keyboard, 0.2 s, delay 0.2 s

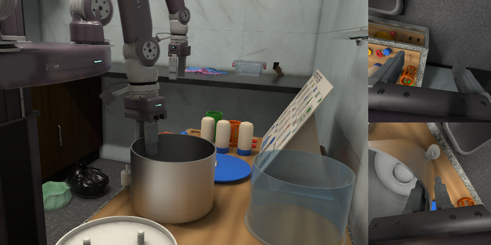R -76 263 704, 7 100 -5, -71 9 70, 22. L -20 160 1267, 0 100 0, 30 0 95, 94. Base. Camera 375, 1 27 96, 100 -4 0

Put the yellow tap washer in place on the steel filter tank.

R> a1 r1
